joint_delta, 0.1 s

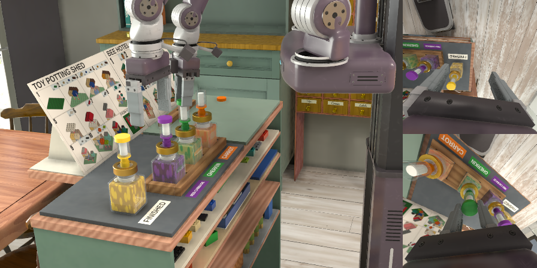R joints -34 26 38 83 0 26 0, 414 46 1071, 8 5 -100, -55 83 0, 36. L joints 30 24 20 95 0 41 -50, 413 393 1155, 1 0 -100, 34 94 0, 94. Torso joints 902. Base. Camera 120 1490 1534, 16 -92 -36, -99 -15 -4

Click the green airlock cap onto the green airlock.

R499547469457496583504488 B500500500
